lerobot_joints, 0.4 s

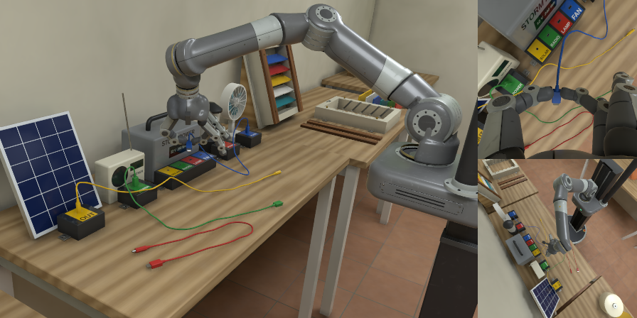R joints 4 59 64 80 143 -106 62, 650 248 183, 17 -33 -93, -80 -59 7, 10, tips 0 -18 157, 30 108 170, 0 15 160, -30 95 176. Torso joints 795. Base. Camera -93 1257 646, 46 -81 -37, -85 -52 9
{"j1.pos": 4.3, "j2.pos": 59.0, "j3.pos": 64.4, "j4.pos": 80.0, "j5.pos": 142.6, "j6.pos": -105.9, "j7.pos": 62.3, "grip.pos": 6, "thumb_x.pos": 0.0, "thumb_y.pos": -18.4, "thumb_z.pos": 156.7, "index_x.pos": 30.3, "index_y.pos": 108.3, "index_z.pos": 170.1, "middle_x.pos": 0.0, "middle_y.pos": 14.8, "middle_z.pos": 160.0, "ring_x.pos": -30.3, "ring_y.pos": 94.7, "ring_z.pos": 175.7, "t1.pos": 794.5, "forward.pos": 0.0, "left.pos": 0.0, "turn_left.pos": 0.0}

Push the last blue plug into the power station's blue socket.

{"j1.pos": 13.4, "j2.pos": 55.4, "j3.pos": 65.8, "j4.pos": 105.1, "j5.pos": 111.8, "j6.pos": -100.4, "j7.pos": 57.9, "grip.pos": 0, "thumb_x.pos": 0.0, "thumb_y.pos": 5.2, "thumb_z.pos": 141.5, "index_x.pos": 30.3, "index_y.pos": 109.1, "index_z.pos": 169.5, "middle_x.pos": 0.0, "middle_y.pos": -22.8, "middle_z.pos": 130.2, "ring_x.pos": -30.3, "ring_y.pos": 94.0, "ring_z.pos": 175.9, "t1.pos": 795.1, "forward.pos": 0.1, "left.pos": 0.0, "turn_left.pos": 0.0}
